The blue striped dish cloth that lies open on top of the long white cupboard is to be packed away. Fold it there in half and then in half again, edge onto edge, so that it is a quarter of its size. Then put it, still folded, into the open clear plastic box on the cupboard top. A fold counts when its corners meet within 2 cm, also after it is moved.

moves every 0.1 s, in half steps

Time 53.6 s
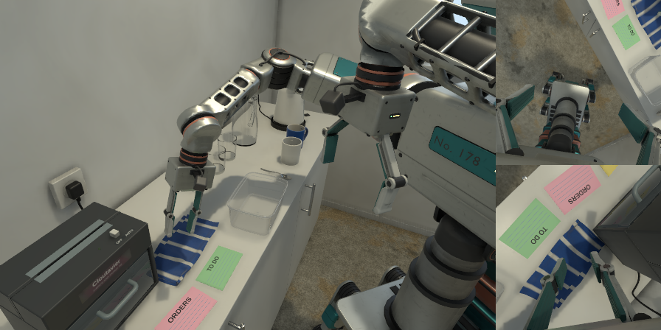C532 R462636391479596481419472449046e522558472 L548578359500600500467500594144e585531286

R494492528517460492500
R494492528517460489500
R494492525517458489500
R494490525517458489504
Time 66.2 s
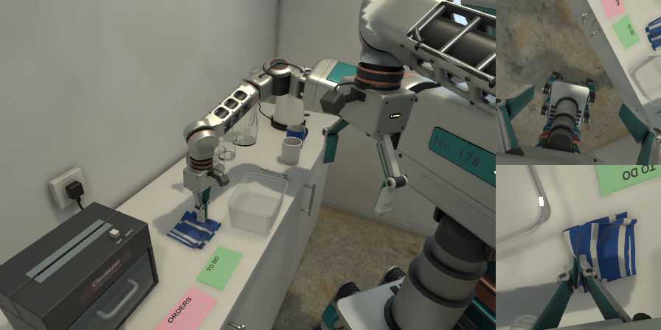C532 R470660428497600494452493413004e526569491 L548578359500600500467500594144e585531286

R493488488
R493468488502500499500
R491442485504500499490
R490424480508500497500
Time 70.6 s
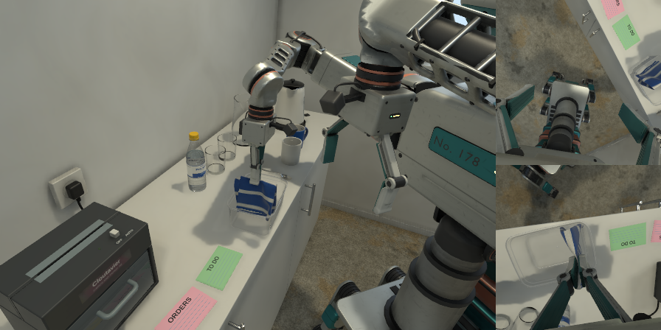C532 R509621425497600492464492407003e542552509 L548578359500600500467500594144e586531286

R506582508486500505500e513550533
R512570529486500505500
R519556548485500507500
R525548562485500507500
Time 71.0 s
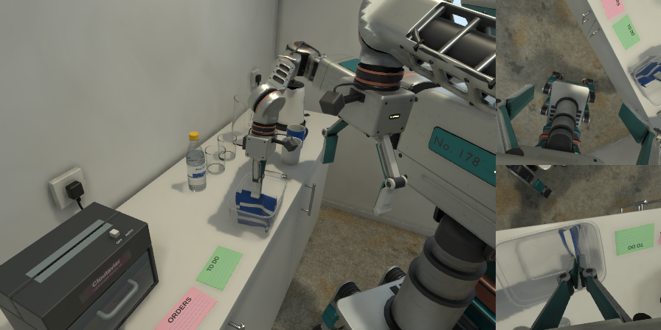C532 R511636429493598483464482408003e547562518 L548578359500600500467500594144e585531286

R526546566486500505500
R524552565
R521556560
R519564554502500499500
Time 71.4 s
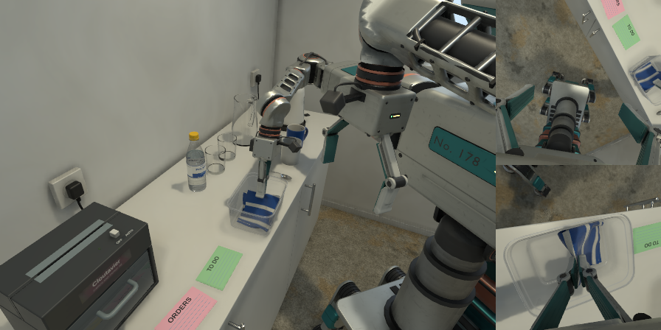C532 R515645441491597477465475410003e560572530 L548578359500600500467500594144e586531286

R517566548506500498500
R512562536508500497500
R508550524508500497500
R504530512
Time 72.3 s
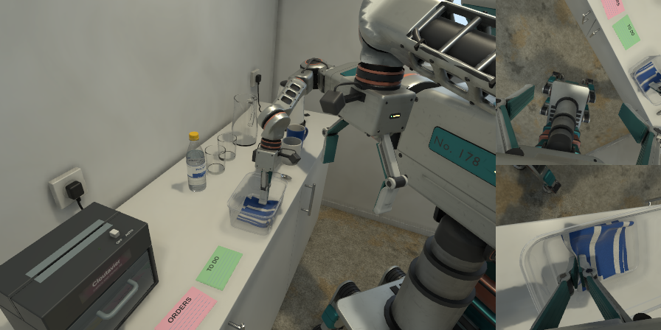C532 R518658448493598481465480409003e564577533 L548578359500600500467500594144e586531286

R498492501502500499522
R498476501506500498500
R499456498512500496519
R498438497516500495500
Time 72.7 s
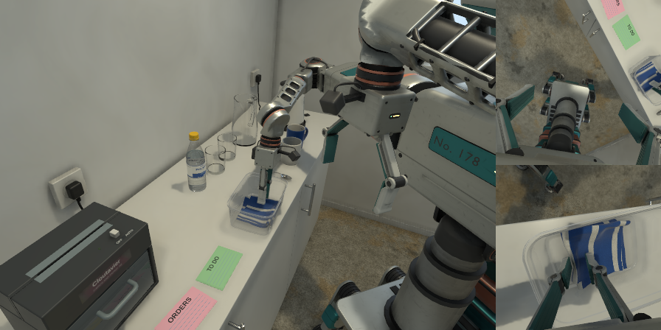C532 R518654449494599484464483408028e562575532 L548578359500600500467500594144e585531286

R497428492518500494508
R491410485517500492500
R487396477517500492524
R486384475515500493500
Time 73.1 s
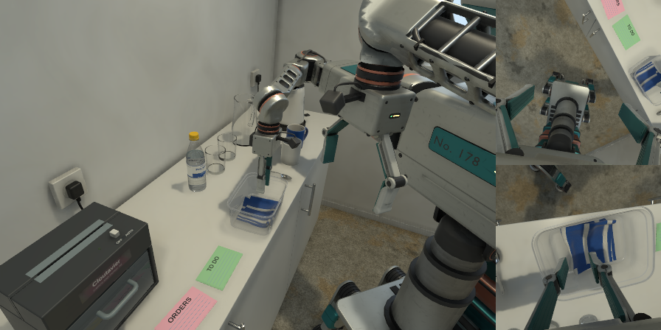C532 R516639446498600494464494407049e555568526 L548578359500600500467500594144e585531286

R489382476512500496540
R493388480508500497535
R493400485503500498537
R496422488
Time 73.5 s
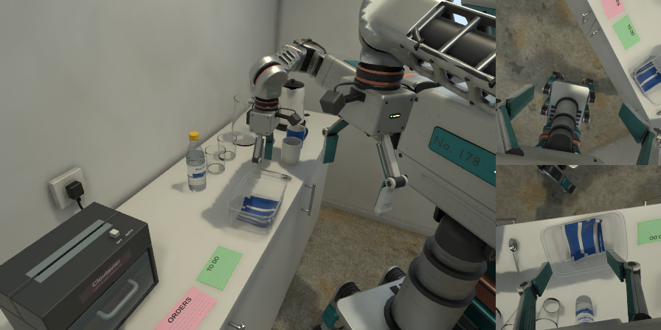C532 R515618443500600500464500407109e550558520 L548578359500600500467500594144e585531286

R497444492500500500500
R499470496
hold
hold
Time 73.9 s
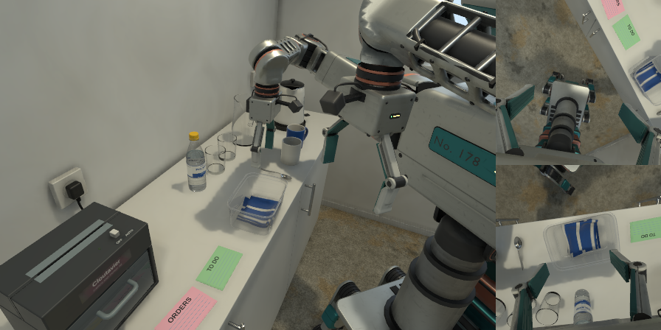C532 R515611442500600500464500407110e549554518 L548578359500600500467500594144e586531286

hold
hold
hold
hold
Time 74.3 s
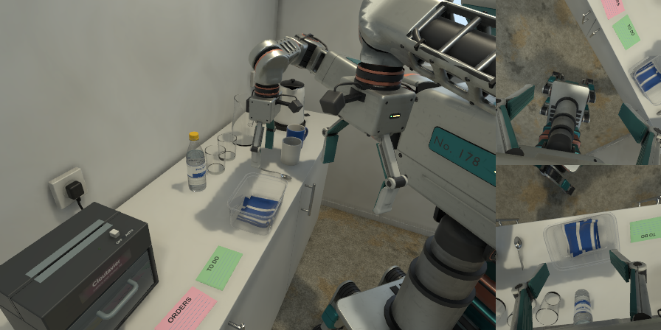C532 R515611442500600500464500407110e549554518 L548578359500600500467500594144e585531286

hold
hold
hold
hold
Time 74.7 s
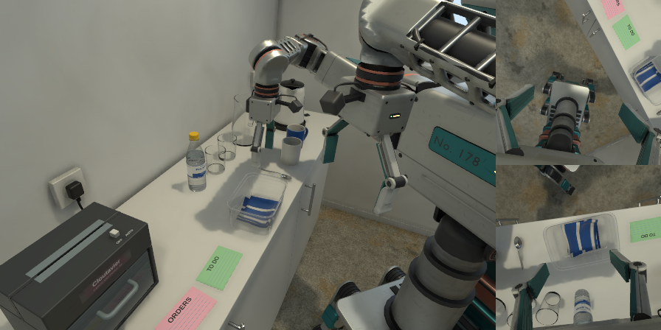C532 R514611442500600500464500407110e549554518 L548578359500600500467500594144e585531286

done
